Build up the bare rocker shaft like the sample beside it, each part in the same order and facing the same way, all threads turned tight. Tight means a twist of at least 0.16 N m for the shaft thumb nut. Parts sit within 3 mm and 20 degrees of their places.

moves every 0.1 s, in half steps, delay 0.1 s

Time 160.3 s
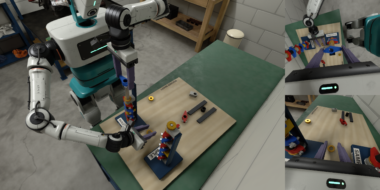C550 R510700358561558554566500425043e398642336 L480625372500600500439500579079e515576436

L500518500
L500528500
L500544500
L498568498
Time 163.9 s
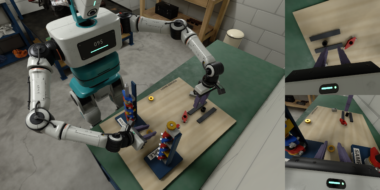C550 R510700358561558554566500425043e398642335 L581693394499600501417500445042e545613458

L528516500498486498500
L514506498500494498500
hold
L500500498
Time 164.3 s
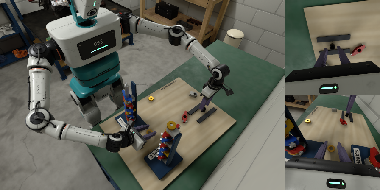C550 R510700358561558554566500425043e398642335 L588697395500600500425500434042e543617453

hold
hold
hold
L498512500
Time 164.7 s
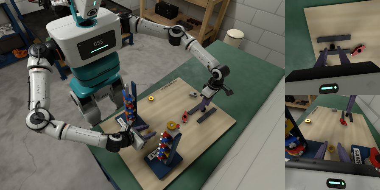C550 R510700358561558554566500425043e398642335 L588697394500600500424500434042e543617453

L498528502
L498534502
L498530500
L500520500
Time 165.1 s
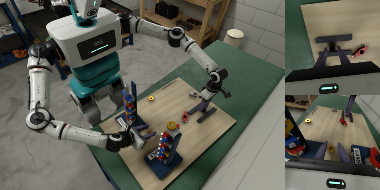C550 R510700358561558554566500425043e398642336 L588702395500600500424500435042e543620453

L500510500500500500460
L500504500500500500460
L500500500500500500460
L500500500500500500461
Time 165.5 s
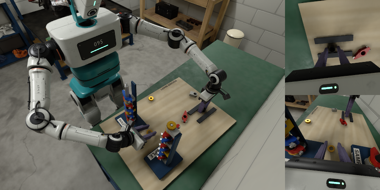C550 R510700358561558554566500425043e398642336 L588704395500600500424500435025e543621452

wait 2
L500498500
L500484500
L500466500
L492442499500504500500
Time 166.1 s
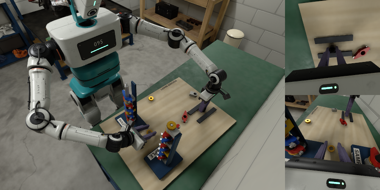C550 R510700358561558554566500425043e398642335 L588703395500600500424500435025e543620453

L479422497500510500500
L454412492500526500500
L430410488500540500500
L417408485500546502500
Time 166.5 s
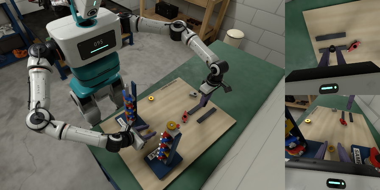C550 R510700358561558554566500425043e398642336 L583688394501600500418500442025e545611458

L413408484500546502500e496444515
L411410482500548502500e491444505
L410412480502548502500
L408414479502548502500
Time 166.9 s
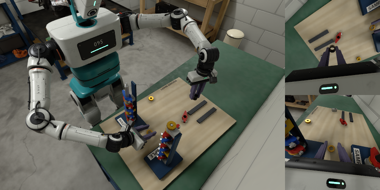C550 R510700358561558554566500425043e398642336 L565668390501600499403501474025e545599463

R500500500 L408416477500550502500
L406420475500550502500
L404424475500548500500
L398428478500548500500
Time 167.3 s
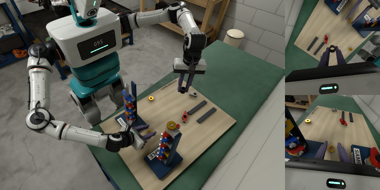C550 R510700358561558554566500425043e398642336 L545649385500600500401500511025e541590460

L396432480500546500500
L393440483500546502500
L389446483500544502500
L385450486500544500500
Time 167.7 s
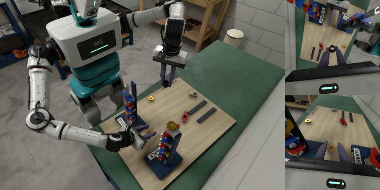C550 R510700358561558554566500425043e398642335 L522635381500600500411501545025e534582453

L385454490502542500500e455468464
L396460490500538502500e455470466
L412468492500532502500
L441478494500522502500
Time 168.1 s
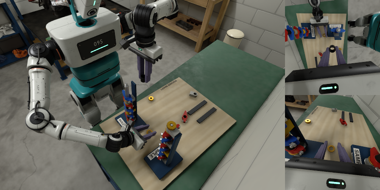C550 R510700358561558554566500425043e398642336 L497624378501600500430500571025e524576445

L463486495500514500500
L484494498
hold
L500500500
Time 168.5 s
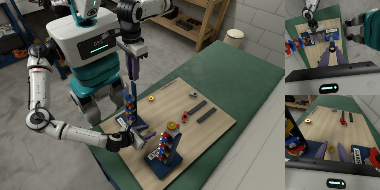C550 R510700358561558554566500425043e398642336 L488621377501600500439500579025e520574442

hold
hold
hold
hold
L490500489
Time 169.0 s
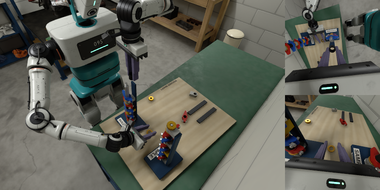C550 R510700358561558554566500425043e398642336 L488621377500600500438500579025e520574442

L479500479500500502500
L472502476
L473506478
L484514486
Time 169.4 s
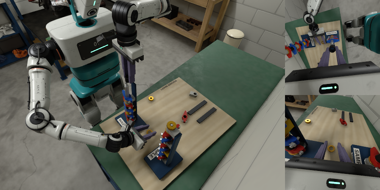C550 R510700358561558554566500425043e398642336 L484621373500600500438499579025e516574438

L495522497
L500524500
L500520500
L500516500
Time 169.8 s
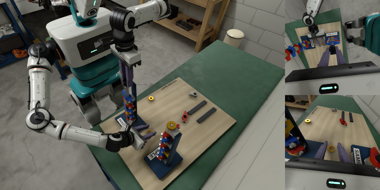C550 R510700358561558554566500425043e398642336 L482626372500600500438500579025e516576437

L500518500
L500526500
L500534500
L500550500
